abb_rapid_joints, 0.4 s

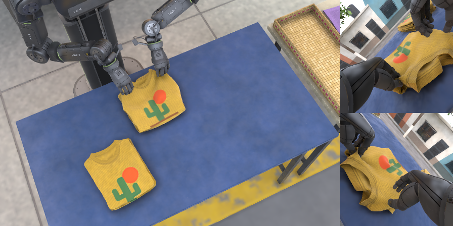R joints -8 11 -45 125 -19 -78 32, 340 -12 842, 3 1 -100, 98 22 3, 27, tips 12 20 104, 17 59 106, 3 59 105, -11 59 102, -23 61 91. L joints 36 56 -95 131 -14 -67 88, 344 140 824, 14 -3 -99, -97 20 -14, 0, tips 12 -33 105, 19 -42 106, 4 -42 106, -11 -38 102, -23 -40 92. Torso joints 781. Base. Camera 1172 -218 2268, -40 19 -90, 50 87 -4
T_ROB_R: MoveAbsJ [-8.1,11.5,-44.7,125.2,-18.5,-78.4,32.2], vmax, fine, tool0;
T_ROB_R: g_MoveTo 26.6;
T_ROB_R: Set_thumb [12.4,19.7,104.2];
T_ROB_R: Set_index [17.4,59.3,105.8];
T_ROB_R: Set_middle [3.3,58.6,105.0];
T_ROB_R: Set_ring [-10.7,59.5,102.0];
T_ROB_R: Set_little [-23.2,61.1,91.4];
T_ROB_L: MoveAbsJ [36.2,56.4,-95.2,130.9,-14.3,-67.0,88.3], vmax, fine, tool0;
T_ROB_L: g_MoveTo 0.0;
T_ROB_L: Set_thumb [12.5,-32.7,104.9];
T_ROB_L: Set_index [18.9,-42.5,105.7];
T_ROB_L: Set_middle [4.0,-41.8,105.6];
T_ROB_L: Set_ring [-10.6,-38.3,101.7];
T_ROB_L: Set_little [-23.3,-39.8,91.8];
Set_torso [781.2];
Set_base [0.0,0.0,0.0];

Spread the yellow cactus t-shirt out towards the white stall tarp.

T_ROB_R: MoveAbsJ [-8.9,11.8,-45.2,125.3,-19.6,-77.8,32.7], vmax, fine, tool0;
T_ROB_R: g_MoveTo 32.0;
T_ROB_R: Set_thumb [12.4,16.7,104.2];
T_ROB_R: Set_index [17.4,61.3,104.8];
T_ROB_R: Set_middle [3.3,61.6,105.0];
T_ROB_R: Set_ring [-10.7,62.5,102.0];
T_ROB_R: Set_little [-23.2,64.1,91.4];
T_ROB_L: g_MoveTo 0.1;
T_ROB_L: Set_thumb [19.9,-75.7,74.8];
T_ROB_L: Set_index [13.7,-15.4,89.6];
T_ROB_L: Set_middle [4.2,-28.6,97.5];
T_ROB_L: Set_ring [-10.5,-38.6,102.1];
T_ROB_L: Set_little [-23.2,-40.1,91.8];
Set_base [-0.1,0.1,0.0];
